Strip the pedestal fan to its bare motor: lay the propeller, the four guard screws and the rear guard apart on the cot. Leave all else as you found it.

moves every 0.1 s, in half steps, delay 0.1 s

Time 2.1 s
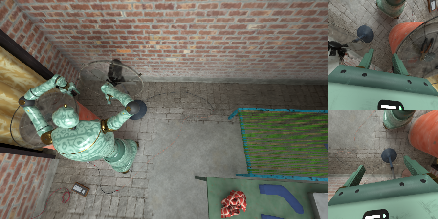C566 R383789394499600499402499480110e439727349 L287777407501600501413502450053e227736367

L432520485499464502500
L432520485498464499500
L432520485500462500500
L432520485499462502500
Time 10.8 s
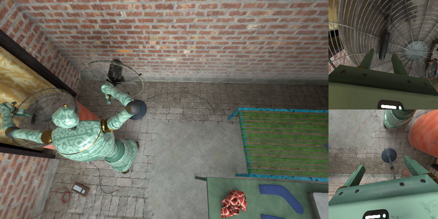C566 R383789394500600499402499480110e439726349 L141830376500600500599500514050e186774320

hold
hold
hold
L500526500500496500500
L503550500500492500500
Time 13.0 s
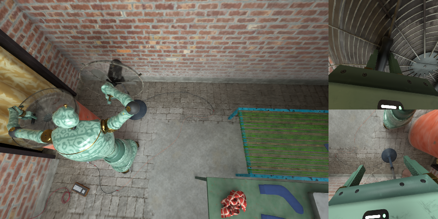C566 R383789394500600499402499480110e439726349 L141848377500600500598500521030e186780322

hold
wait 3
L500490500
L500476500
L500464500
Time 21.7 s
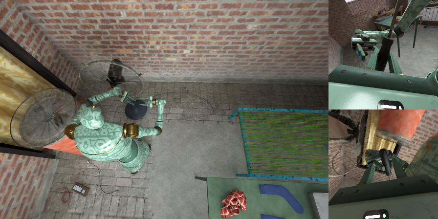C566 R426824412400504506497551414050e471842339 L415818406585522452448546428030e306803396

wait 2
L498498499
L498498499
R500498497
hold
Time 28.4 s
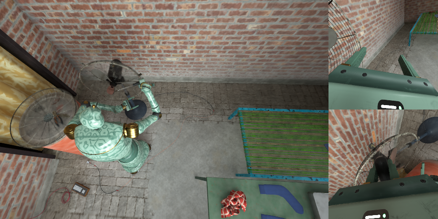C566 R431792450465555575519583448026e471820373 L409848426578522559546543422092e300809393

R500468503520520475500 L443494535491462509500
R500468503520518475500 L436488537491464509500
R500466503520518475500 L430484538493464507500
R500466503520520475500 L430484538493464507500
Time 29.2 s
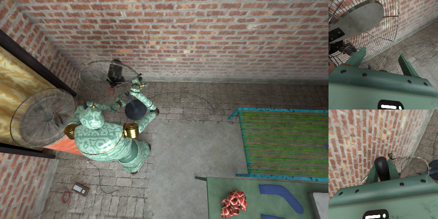C566 R431778452507533594539586467026e465817380 L381844443534539586576542451092e292808392

R497464500520520475500 L430482535493464510500
R493466502520520475500 L427482536493464510500e494494501
R485468504520518475500 L428482534493462507500
R478472506519518477500 L428482534493462507500
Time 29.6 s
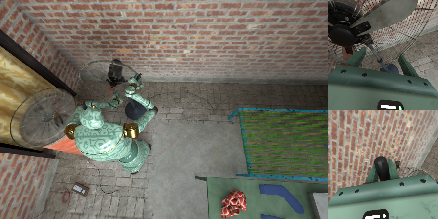C566 R431771453527516595550582472026e462814384 L366841450508545589584544470092e291808392

R470476508509514481500 L429484533491464509500
R460480511497510483500 L428484531491464509500
R452482512493508485500 L429482530493464507500
R446486513492506487500 L436482527493466507500
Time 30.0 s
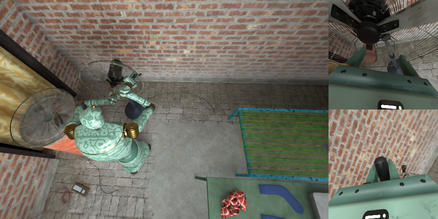C566 R423766455538507592559575470026e451811390 L350837457481551584587548490092e291808392

R442486515492506487500 L460490518496478505500
R441486516491506486500 L486496505
R438488517491506486500
R437488516492508487500 L500498497
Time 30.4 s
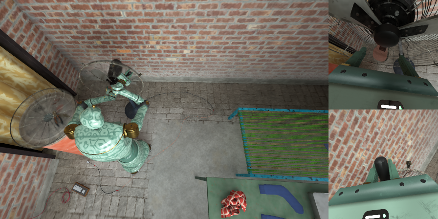C566 R411763459543510590564566462026e437806396 L343836461469553579587550501092e292808393

R438488517492508487500
R438488517493506485500
R438488517493506485500e446460510
R442488515492506487500
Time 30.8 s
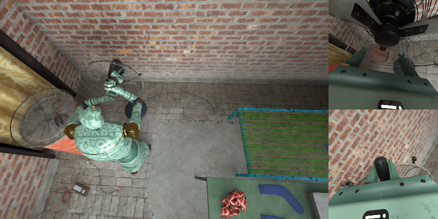C566 R397761464549510586569557454026e423799399 L343836461469552580587550501092e292808393

R464492509
hold
hold
R504498498500500500500
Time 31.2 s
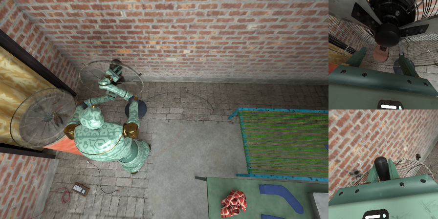C566 R391760465552510585570552451026e419796399 L343836461469552580587550501092e292808393

hold
hold
R495504506498498499500 L500498520496498499500
R492510514496498499500 L502498538491494499500
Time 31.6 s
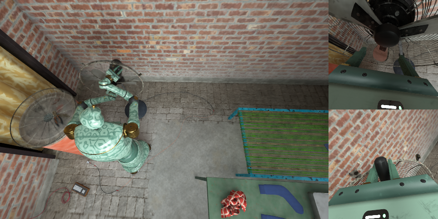C566 R391760465552510585570552451026e419796399 L343836461469553579587550500092e293807393

R491512519496498499500 L501496543491494499500
R489512519496496499500 L499496539494496498500
R488510516 L499496532
R488510516497498500500 L500496524
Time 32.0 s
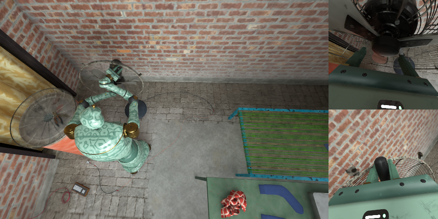C566 R389763470550512586572550451026e418794399 L343836470467558575587549501092e298803395

R490510517496496499500 L501498513
R486514519 L499500504500500500500
R487514518496496499500
hold
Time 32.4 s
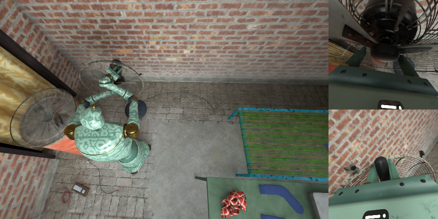C566 R388764471550513586572549451026e418793399 L344835472467557575587549501092e299803395

hold
hold
R493504507
hold
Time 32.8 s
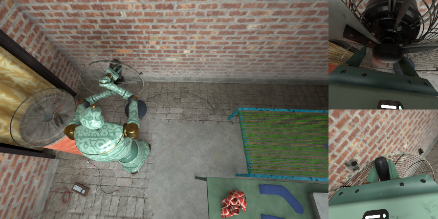C566 R387765473549514586572549451026e417793400 L343835472467558575587549501092e299803395

R494504505 L498502503
L498504503
hold
hold
L499500502
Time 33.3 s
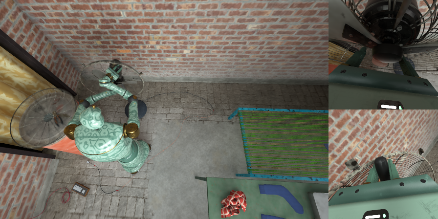C566 R387765473549514586572549451026e417793400 L343836473467558575587549501092e299803395

hold
R494504498 L501498498
R495504486 L503494492503500500500
R500498476 L505494489510504500500
R511490468 L505494489523508502500
R522482469502500504500 L509496491530512502500
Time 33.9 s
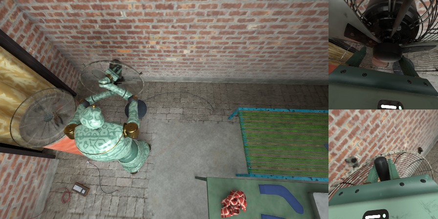C566 R387765470548514587573548452026e418796399 L343835472468553578587549502092e297804395

R533474475504500505500 L507498493532512504500
R542468479504500505500 L505496496532512504500
R545466479504500505500 L507496498532516501500
R545464476505500504500e530498502 L506494499532518501500
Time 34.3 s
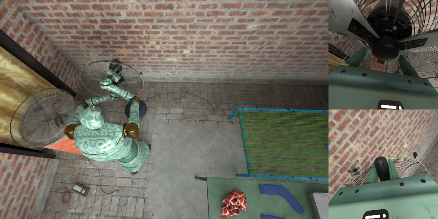C566 R395759464547514587572552453026e423798399 L345834470475532591587550506092e292807393

R543464475506500505500 L504492501530518502500
R534472480504500505500 L504492501530518502500
R516486492 L504492501529518501500
L503494500522514501500e490496500
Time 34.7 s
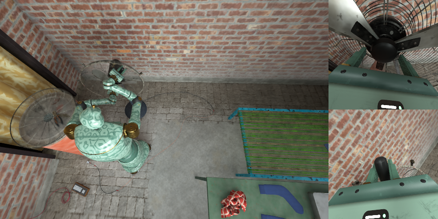C566 R403753460546513588570555455026e427797399 L347833470488510599587550506092e288807392

R498498499 L501496498512506501500
hold
hold
L500498500
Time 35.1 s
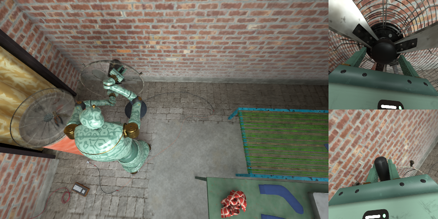C566 R403753460546513588570555455026e427797399 L347832470492502600587550506092e287807392

hold
hold
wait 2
L501496496
hold
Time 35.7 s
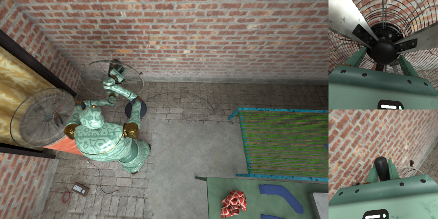C566 R403753460546513588570555455026e427798399 L347832471492502600587550506092e287807392

hold
hold
L502496497501502498468
L505494496
hold
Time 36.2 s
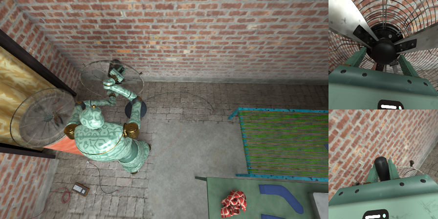C566 R403753460546513588570555455026e427798399 L347831470493502600587549505078e287807392

hold
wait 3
L502494497
hold
hold
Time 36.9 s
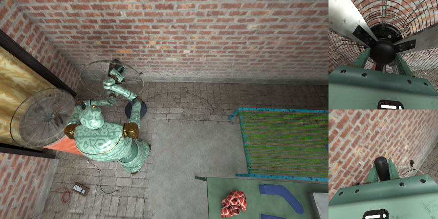C566 R402753460546513588570555455026e427798399 L347831470493502600587549505072e287807392

hold
L502494497504500461500
L502494497508500421500
L502494497508498407500e497538480
L505496496507498406500
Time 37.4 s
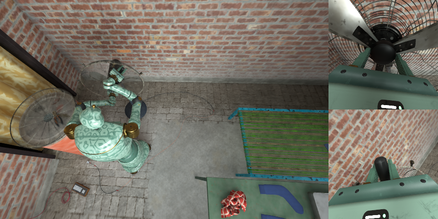C566 R402753460546513588570555455026e427797399 L347831470493502600599514507072e286813389

L505496496507498406500
L505498496508500407500
L505498496507500409500e503534480
L505496496507500409500
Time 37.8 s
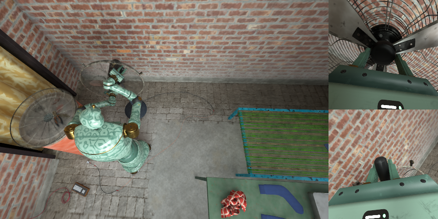C566 R402753460546513588570555455026e427797399 L347831470493502600588453507072e287820385

L507496498505500408500
L507496498507500409500e509534477
L505496496508498407500
L505496496506498413500
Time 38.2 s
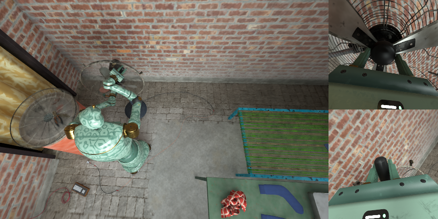C566 R402753460546513588570555455026e427798399 L347831470493502600528404504072e289829379

L505494496503500448500
hold
L505494496500502497500
hold
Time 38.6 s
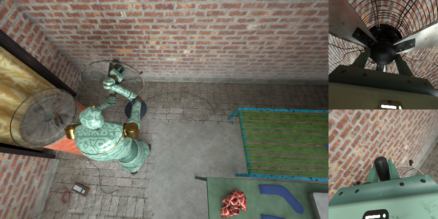C566 R402753460546513588570555455026e427797399 L347831470493501600497400501071e290832376

hold
L505494496500502500521
hold
hold
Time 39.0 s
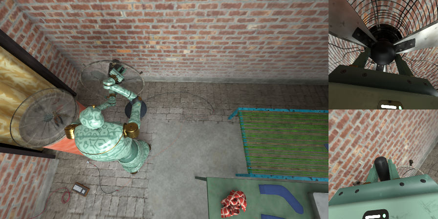C566 R402753460546513588570555455026e427797399 L347831470493501600496400501092e291832376

hold
hold
L499500494
L501498488
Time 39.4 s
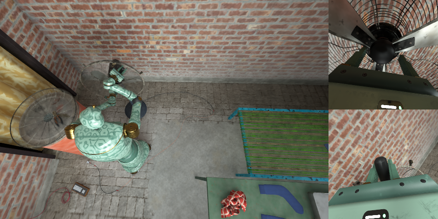C566 R403753460546513588570555455026e427798399 L348831470493501600496400501092e290832376

L501498486
L501500488498500506500e494496501
L500500493496500539500e491482513
L500498497496502574500
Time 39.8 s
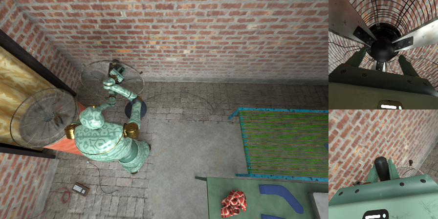C566 R403753460546513588570555455026e427797399 L348831467493502600502400502092e289831377

L498498499494502590500
R496500499501500498500 L497498500495502592500
R479506505504502495500 L500500500495502592500e489460529
R463514510506504492500 L498500499495502592500
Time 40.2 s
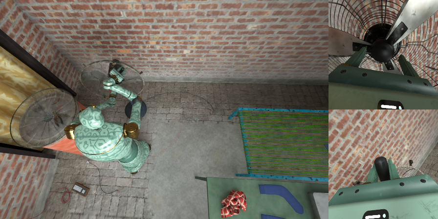C566 R402753460547512588571555455026e426797399 L348831467493501600563423505092e286824382

R453518513507504490500 L497498500495502592500
R455518511506502492500 L497498500493502591500
R465518511504500495500 L500498500493502591500e500458524
R472520512 L501498498493502591500
